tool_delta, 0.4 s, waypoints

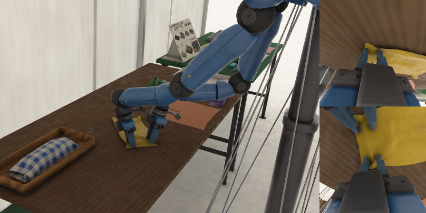R 21 815 1519, -24 97 -10, -37 0 93, 25. L -65 815 1478, 24 97 10, -38 0 93, 29. Base. Camera 1632, 3 40 92, 100 -7 0

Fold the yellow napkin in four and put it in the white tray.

R499500502501500499498 L500500501500500500494 B500500500
